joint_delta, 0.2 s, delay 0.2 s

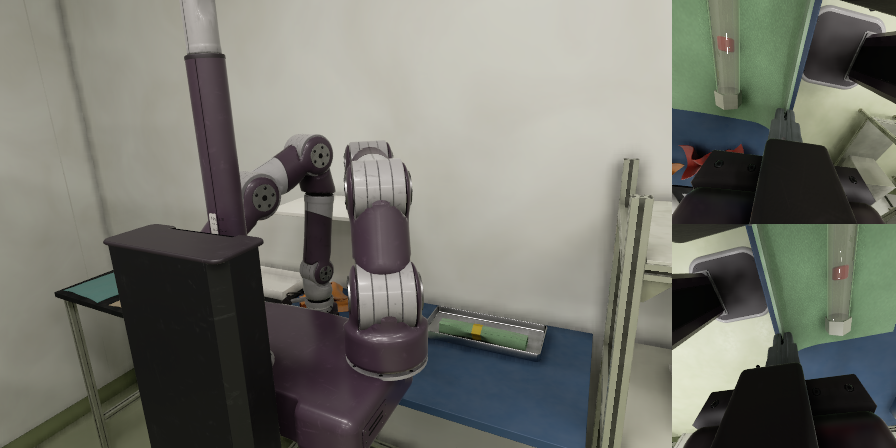R joints -31 18 55 99 0 8 -58, 307 -39 871, 1 1 -100, 100 -1 1, 2. L joints -19 45 10 133 1 -8 -71, 306 104 870, 0 0 -100, -100 -1 0, 2. Torso joints 767. Base. Camera -503 -461 1480, 82 51 -27, 51 -86 -6

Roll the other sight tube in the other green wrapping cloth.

R525481458494496569480499 L516464457494518581464499 B500500500
